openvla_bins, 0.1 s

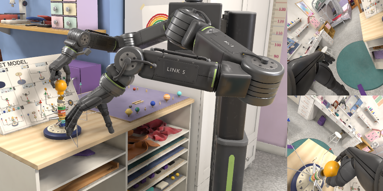R -326 -42 1310, -2 96 27, -76 16 -63, 29, tips 11 9 104, 12 64 105, 5 38 53, -8 36 47, -18 35 43. L -130 84 831, -2 96 27, 100 1 4, 81, tips 13 10 103, 18 -89 104, 3 -90 105, -11 -90 102, -24 -88 86. Base. Camera 525, 2 -96 -27

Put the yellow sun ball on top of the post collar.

128 129 129 128 128 128 42 128 128 128 128 128 128 128 128 128 128 128 128 128 128 128 128 128 128 128 128 128 255 128 128 128 128 128 128 128 128 128 128 128 128 128 128 128 128 128 128
